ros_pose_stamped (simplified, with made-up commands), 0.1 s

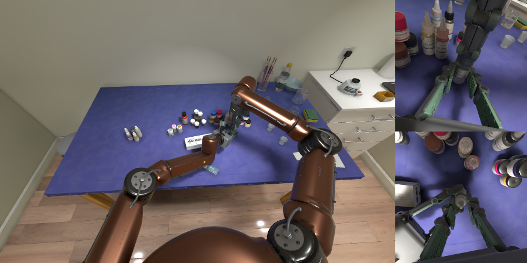R 642 -473 89, 1 0 -100, 17 -99 0, 23. L 639 -467 32, 35 -79 -50, -91 -41 0, 28. Camera 191 -32 780, 57 -26 -78, -41 -91 0
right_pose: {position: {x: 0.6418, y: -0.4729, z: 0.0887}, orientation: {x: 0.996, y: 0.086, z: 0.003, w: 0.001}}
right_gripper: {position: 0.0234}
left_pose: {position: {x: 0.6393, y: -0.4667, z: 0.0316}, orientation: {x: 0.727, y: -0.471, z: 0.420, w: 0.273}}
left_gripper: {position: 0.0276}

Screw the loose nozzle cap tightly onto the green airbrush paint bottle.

right_pose: {position: {x: 0.6413, y: -0.4729, z: 0.0871}, orientation: {x: 0.981, y: -0.193, z: 0.002, w: 0.002}}
right_gripper: {position: 0.0173}
left_pose: {position: {x: 0.6397, y: -0.4667, z: 0.0310}, orientation: {x: 0.727, y: -0.471, z: 0.419, w: 0.273}}
left_gripper: {position: 0.0216}
